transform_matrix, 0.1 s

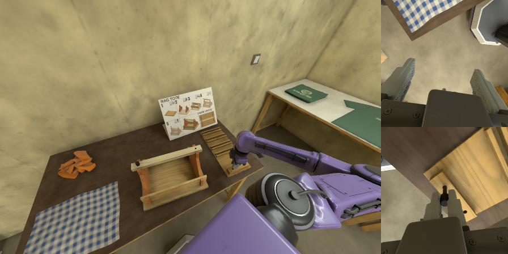R 251 -467 86, 0 0 -100, 74 -67 0, 15. L 330 400 300, 0 0 -100, -77 -64 0, 94. Base. Head -38 44. Camera 115 -51 725, 57 -44 -69, -61 -79 0
right matrix: 0.670 0.742 0.004 0.251 0.742 -0.670 0.001 -0.467 0.004 0.002 -1.000 0.086; gripper: 0.015
left matrix: 0.642 -0.766 0.001 0.330 -0.766 -0.642 0.004 0.400 -0.002 -0.004 -1.000 0.300; gripper: 0.094
base: 0.000 0.000 0.000
head: -0.661 0.768

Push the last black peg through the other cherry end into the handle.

right matrix: 0.669 0.743 0.001 0.264 0.743 -0.669 0.001 -0.451 0.002 0.000 -1.000 0.137; gripper: 0.000
left matrix: 0.642 -0.767 0.002 0.330 -0.767 -0.642 0.004 0.400 -0.002 -0.004 -1.000 0.300
